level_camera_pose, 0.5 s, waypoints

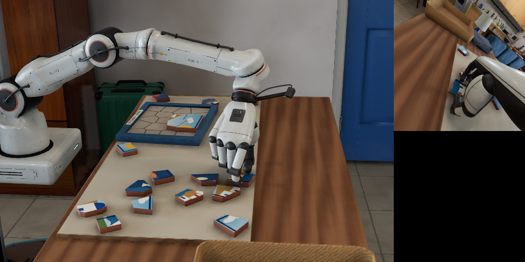R 98 673 1354, 0 100 0, -36 0 -93, 27, tips 23 32 156, 23 100 157, 9 62 93, -14 58 82, -31 58 75. Base. Camera 697, -1 37 93, 100 3 0
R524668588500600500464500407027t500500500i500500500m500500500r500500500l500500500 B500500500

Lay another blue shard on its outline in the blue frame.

R522659594500600500480500402012t501514495i502486495m500501496r500503497l500501498
